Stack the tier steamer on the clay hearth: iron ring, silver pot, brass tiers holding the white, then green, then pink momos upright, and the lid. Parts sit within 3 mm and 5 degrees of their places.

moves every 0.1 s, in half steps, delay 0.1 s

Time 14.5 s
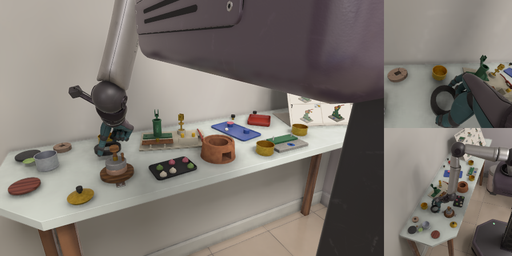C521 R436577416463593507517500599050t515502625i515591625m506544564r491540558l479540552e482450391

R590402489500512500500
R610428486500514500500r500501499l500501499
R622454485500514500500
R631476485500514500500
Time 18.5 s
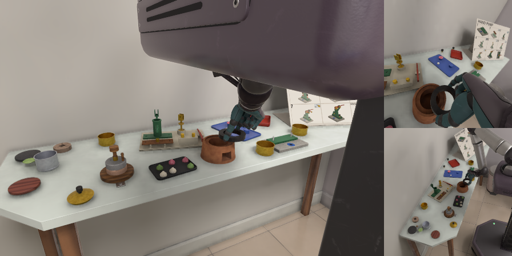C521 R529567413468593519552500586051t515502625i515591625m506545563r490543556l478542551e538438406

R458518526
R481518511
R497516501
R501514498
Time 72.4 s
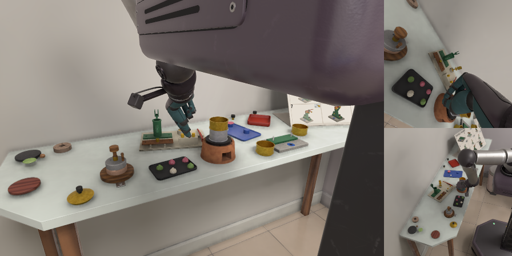C521 R497561398536592516459500591000t515541624i516553625m506544570r490540563l479540557e456434352

R485526486505518503500t500501500i500500501m500500501
R472542475510528503500t500495500i500505500m500500502r500500501l500499501
R467550468512532504500t500490501i499509500m500500504r500500502l500500502
R467550468512532504500t500490501i499510500l500500502
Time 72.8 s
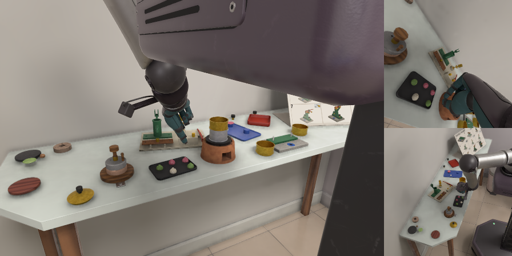C521 R494566396536592515470496595000t515538624i516555625m506544571r490540563l479539557e453438347

R471544472510528503500t500493500r500500502l500500502
R479534479508522502500
R487522485504516500500
R495512493
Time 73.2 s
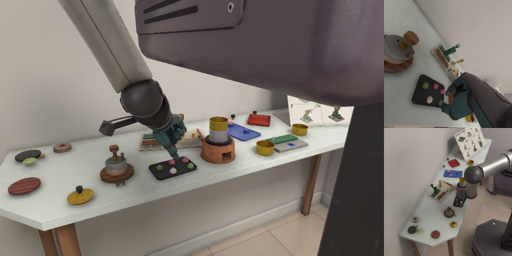C521 R489574391537592515485490598009t515530624i516564626m506544574r490540566l479539559e448448333

R499504497
hold
hold
hold
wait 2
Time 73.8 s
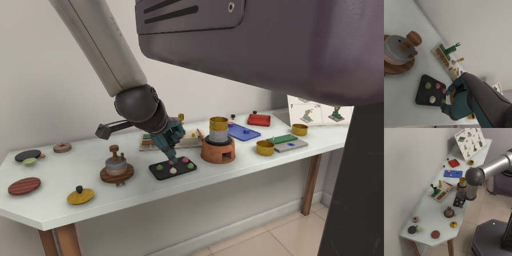C521 R488575390538591514488490599010t515529624i516564626m506544574r490540566l479539560e447449331

hold
R499520497
R496540498
R496548498
R498542499
R501526498
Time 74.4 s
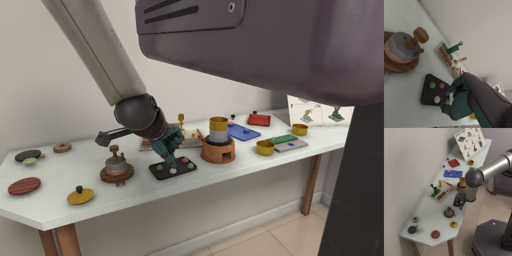C521 R487580390538591514488490599010t515529624i516564626m506544574r490540566l479539560e447454331

R501512498
hold
hold
hold
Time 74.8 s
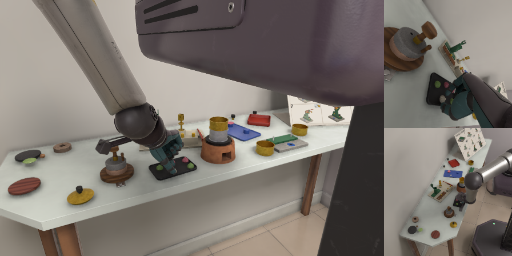C521 R487583390538591514488490599010t515529624i516564626m506544574r490540566l479539560e447457332

Rt499505500i500494500
R502498501
Rt500504500i501494500
Rt501504500i501494500
Rt500504500i500494500
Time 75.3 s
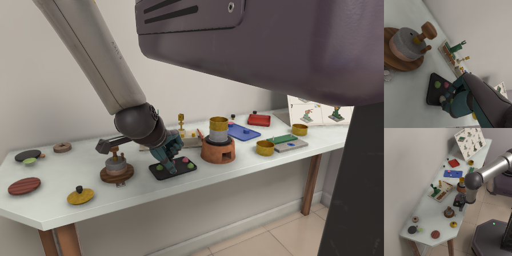C521 R487583390538591514488490599002t515534624i516558626m506544574r490540566l479539560e447457332

Rt500504500i500494499
Rt500502499
Rm500500498r500500498l500500499
Rl500500498
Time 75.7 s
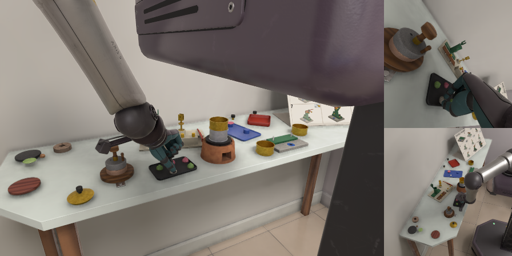C521 R487583390538591514488490599000t515535624i516554626m506544574r490540566l479539560e447457332

Rt501503499m500500497r500500498
Ri500498499r500500498l501500498
hold
hold
hold
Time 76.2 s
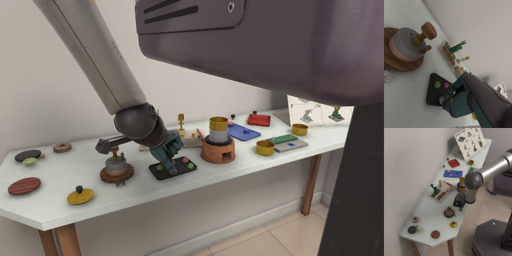C521 R487583390538591514488490599000t515535624i516554626m506544571r490540563l479539557e447457332

R503498499
hold
R503496499
hold
R502496501
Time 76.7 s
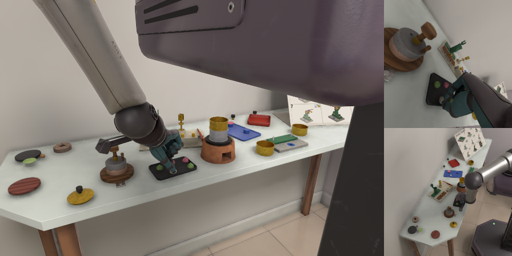C521 R487583390538591514488490599000t515535624i516554626m506544571r490540563l479539557e447457332

R502494501
R503492499
R503492499
hold
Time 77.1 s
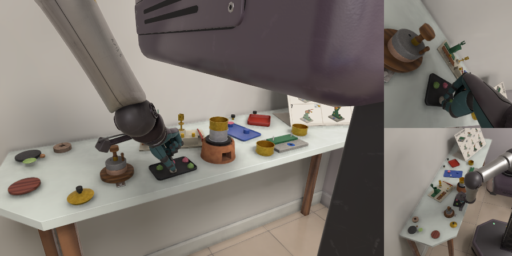C521 R487582391538591514488490599000t515535624i516554626m506544571r490540563l479539557e447456332

hold
hold
R507472504499498502500
R515444510499494502500
R535414524497490501500
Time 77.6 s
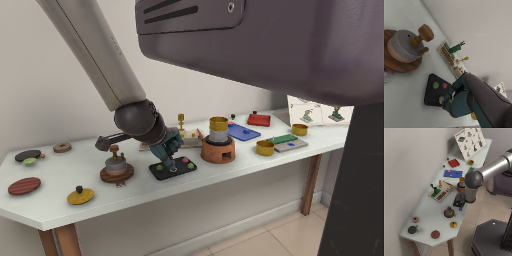C521 R487581391538591514488490599000t515535624i516554626m506544571r490540563l479539557e447455332

R554402536496486498500
R566396546495484497500
R572396549494484499500
R576400554494482499500
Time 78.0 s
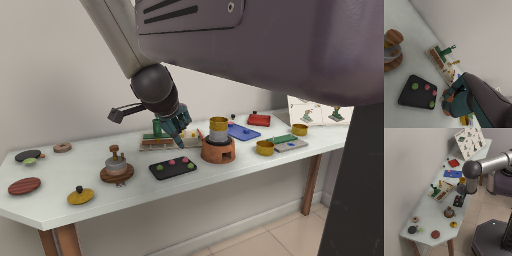C521 R494565396537592515480492598000t515535624i516554626m506544571r490540563l479539557e451441340

R581408556494482499500
R589428564494478499500
R595450570494478499500
R592480566495478497500
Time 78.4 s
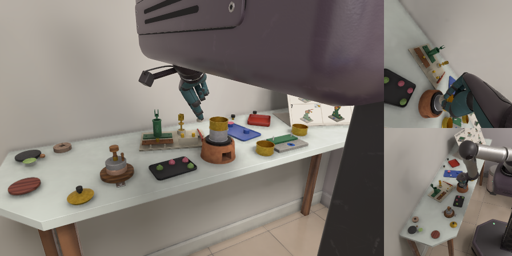C521 R507549406536592515470496595000t515535624i516554626m506544571r490540563l479539557e463423358

R581504556495482497500
R560516541496486498500
R542516528
R524510514499496502500
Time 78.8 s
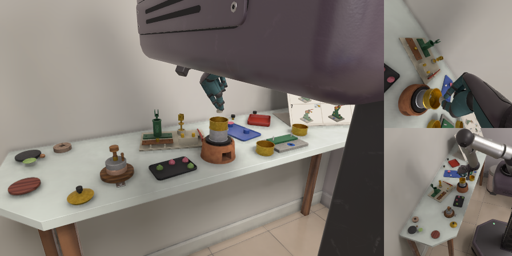C521 R521548417536592516459500591000t515535624i516554626m506544571r490540563l479539557e477422376

R511504505499498502500
hold
hold
hold
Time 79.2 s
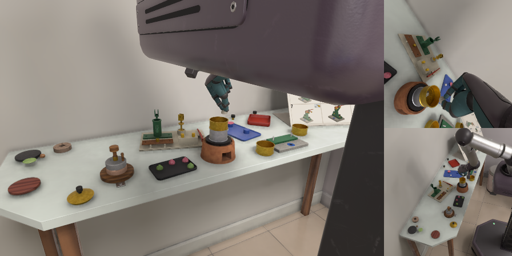C521 R524549419535592516457500590000t515535624i516554626m506544571r490540563l479539557e480423380

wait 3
R497522501
R493544501
R495552502
R499546502
